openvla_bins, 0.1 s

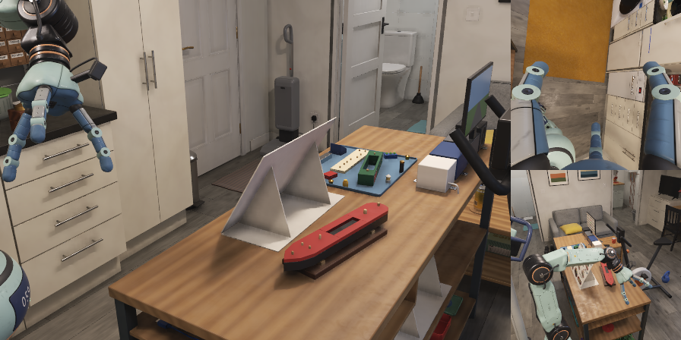R -296 -18 767, 16 92 -35, -79 -10 -61, 142, tips 0 -82 147, 71 41 147, -71 41 147. Base. Camera 719, -2 -93 -37

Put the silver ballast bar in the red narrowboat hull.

128 128 128 128 128 128 255 128 128 128 128 128 128 128 128 128 131 142 124
